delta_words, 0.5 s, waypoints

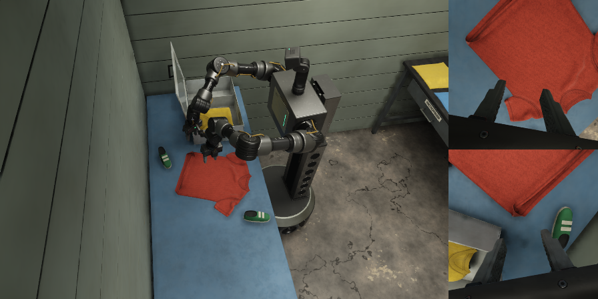R -187 1536 1260, -13 99 4, -67 -5 -74, 51. L -74 1535 1092, -11 99 -2, 89 11 43, 50. Base. Camera 1772, 0 80 60, 100 0 0

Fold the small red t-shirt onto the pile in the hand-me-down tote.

R left 12 up 15 near 5 tipnear 1 ccw 21 tipright 7 L right 114 up 15 away 60 tipaway 2 ccw 14 tipright 6 B500500500
